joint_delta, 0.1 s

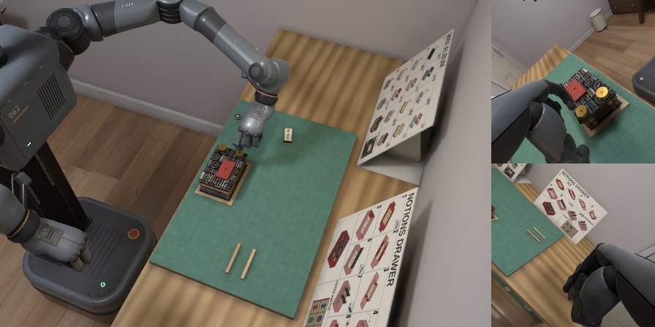R joints 73 126 -65 126 -71 52 -168, 439 -301 287, 0 0 -100, 99 17 0, 0, tips 23 44 80, 23 47 124, 6 44 75, -13 41 66. L joints 76 66 -78 76 133 -73 -80, 604 248 115, 0 1 -100, 12 99 1, 38, tips 17 -8 118, 27 -81 116, 6 -44 75, -13 -40 67. Torso joints 636. Base. Camera 920 -566 1205, -22 55 -81, 93 38 0

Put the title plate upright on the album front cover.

R500499501499500501500501t500500500i500499500m500500500r500500500 L492550483541494605613486t500489489i499509493m500501500r500500499 T499 B500500500
